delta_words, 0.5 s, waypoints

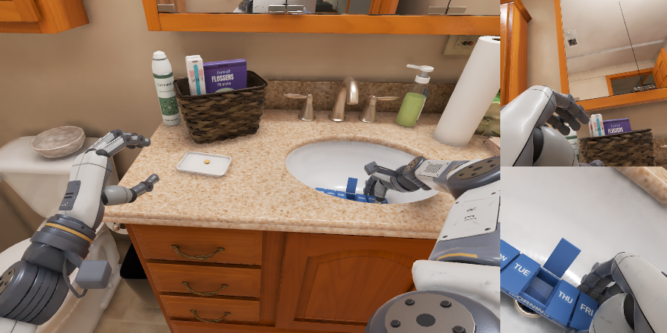R 357 555 568, -14 99 3, 14 -1 99, 40, tips 14 15 124, 21 71 125, 4 70 125, -13 70 122, -28 88 110. L -174 261 358, 47 29 83, 21 88 -42, 47, tips 15 -16 124, 21 -78 125, 4 -78 125, -12 -78 122, -27 -80 109. Head -41 37. Camera 1297, 0 60 80, 100 0 0

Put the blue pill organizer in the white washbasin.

R left 1 down 1 tipnear 1 open 28t501489500i500518500m500518500r500519500l500510496 L right 0 tipaway 0 close 1t500500500i500500500m500501500r500500500l500500500 E500501
